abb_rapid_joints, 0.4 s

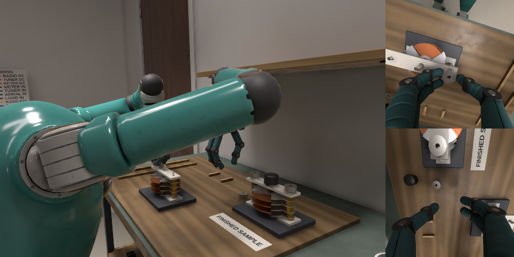R joints 125 56 -75 97 106 -95 -114, 502 -87 127, 0 1 -100, -100 -7 0, 40, tips 0 -29 145, 12 28 147, -12 27 146. L joints 113 56 -53 128 -72 103 -157, 354 84 122, 1 -2 -100, -22 97 -2, 23, tips 0 21 145, 12 -20 147, -12 -19 146. Torso joints 381. Base. Camera 40 -736 346, 47 87 -15, 87 -48 -4
T_ROB_R: MoveAbsJ [125.1,55.7,-74.6,96.8,106.0,-95.3,-114.1], vmax, fine, tool0;
T_ROB_R: g_MoveTo 39.8;
T_ROB_R: Set_thumb [0.0,-29.3,145.5];
T_ROB_R: Set_index [11.5,27.7,146.5];
T_ROB_R: Set_middle [-11.5,27.4,146.4];
T_ROB_L: MoveAbsJ [112.8,56.0,-52.6,128.1,-72.1,103.0,-156.6], vmax, fine, tool0;
T_ROB_L: g_MoveTo 23.3;
T_ROB_L: Set_thumb [0.0,20.6,145.4];
T_ROB_L: Set_index [11.5,-20.4,146.7];
T_ROB_L: Set_middle [-11.5,-19.2,146.4];
Set_torso [381.1];
Set_base [0.0,0.0,0.0];

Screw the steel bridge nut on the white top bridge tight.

T_ROB_R: MoveAbsJ [125.2,55.7,-74.5,96.7,106.1,-95.4,-114.0], vmax, fine, tool0;
T_ROB_R: g_MoveTo 40.2;
T_ROB_R: Set_thumb [0.0,-29.4,145.1];
T_ROB_R: Set_index [11.5,27.5,146.6];
T_ROB_R: Set_middle [-11.5,27.4,146.0];
T_ROB_L: MoveAbsJ [118.2,58.4,-58.7,128.6,-70.5,98.5,-106.2], vmax, fine, tool0;
T_ROB_L: g_MoveTo 28.6;
T_ROB_L: Set_thumb [0.0,23.8,145.5];
T_ROB_L: Set_index [11.5,-21.6,146.7];
T_ROB_L: Set_middle [-11.5,-22.3,146.4];
Set_torso [380.3];
Set_base [-0.1,0.0,0.0];
